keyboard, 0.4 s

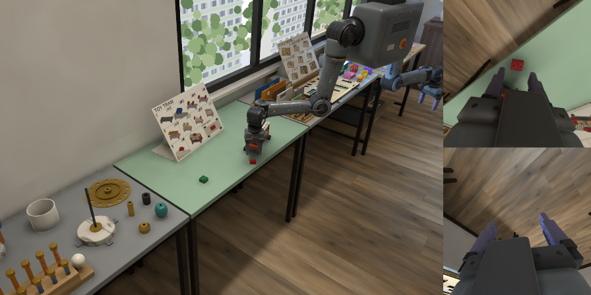R 1281 1003 2037, 0 100 0, 34 0 -94, 94. L 162 1010 1518, 0 100 0, -100 0 -3, 52. Base. Camera 1080, 0 54 84, 100 0 0

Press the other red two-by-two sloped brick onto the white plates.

L> f4
